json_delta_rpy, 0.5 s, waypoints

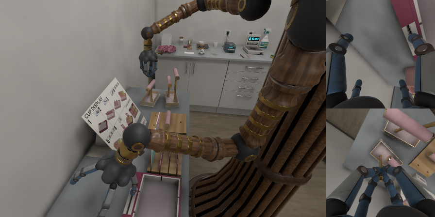R 616 -504 210, -1 0 -100, 15 99 0, 7, tips 0 -12 179, 13 -1 179, 0 14 178, -13 0 179. L 604 338 119, 46 8 -88, -86 -22 -47, 195, tips 0 110 179, 110 0 179, 0 -110 179, -110 0 179. Base. Camera 352 667 719, 11 -82 -56, -99 -14 2

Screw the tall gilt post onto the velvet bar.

{"right": {"position": {"x": 0.0, "y": 1.1, "z": -1.9}, "rotation": {"roll": -0.2, "pitch": 0.0, "yaw": -53.7}, "grip": 0.00, "thumb": {"thumb_x": -1.0, "thumb_y": 15.1, "thumb_z": -9.0}, "index": {"index_x": -24.0, "index_y": 0.0, "index_z": -15.0}, "middle": {"middle_x": -1.1, "middle_y": -21.5, "middle_z": -13.7}, "ring": {"ring_x": 23.1, "ring_y": -1.0, "ring_z": -14.1}}, "left": {"position": {"x": -0.1, "y": -0.1, "z": -1.1}, "middle": {"middle_x": 0.0, "middle_y": -0.1, "middle_z": 0.0}, "ring": {"ring_x": -0.1, "ring_y": 0.0, "ring_z": 0.0}}, "base": {"forward": 0.2, "left": 0.1, "turn_left": 0.0}}
